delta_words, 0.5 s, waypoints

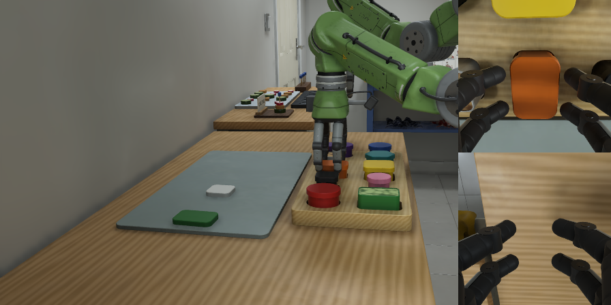R 319 204 1473, 0 100 0, -27 0 -96, 31, tips 18 -24 147, 18 24 146, -18 24 146, -18 -24 146. L 194 283 1021, -1 100 1, -31 1 -95, 51, tips 19 33 146, 18 -34 147, -18 -33 146, -18 33 146. Base. Camera 342, -1 24 97, 100 5 0

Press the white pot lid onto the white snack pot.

R right 0 open 1t500500500i500500500m500500500r500500500 L left 4 up 16 near 1 cw 1 open 17t500511500i500490500m500489500r500510501 B500500500
